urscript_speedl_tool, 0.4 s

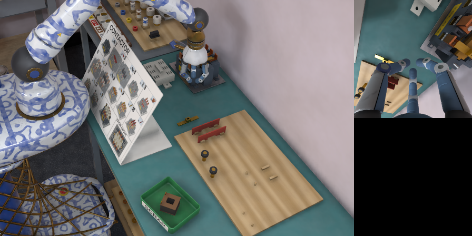R 107 1046 1187, 2 100 0, 87 -2 49, 16, tips 0 -15 147, 14 8 147, -14 8 147. Base. Camera 2006, 3 73 68, 100 -4 0

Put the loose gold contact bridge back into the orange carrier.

speedl(in_tool([-0.174, -0.139, 0.119, 0.03, 0.02, 0.00]), a=5)
rq_move(227)
set_thumb([0.000, 0.000, 0.000])
set_index([0.000, 0.000, 0.000])
set_middle([0.000, 0.000, 0.000])
set_base([0.000, 0.000, 0.000])
